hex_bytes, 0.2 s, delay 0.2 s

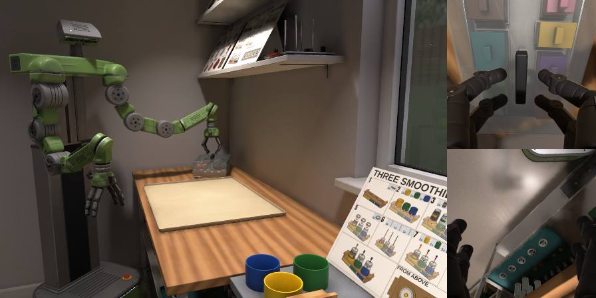R -476 442 1316, 0 100 0, 45 0 89, 126, tips 18 -74 147, 18 74 147, -18 74 147, -18 -74 147. L -73 348 2071, 1 100 2, -99 1 11, 37, tips 18 27 146, 18 -26 146, -18 -26 146, -18 26 146. Base. Camera 480, 0 16 99, 100 1 0

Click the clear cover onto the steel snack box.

8008008008008008000008008008008008008008008008008008008008DD97E71F800800800874800800800800800800800800800800800800800800800
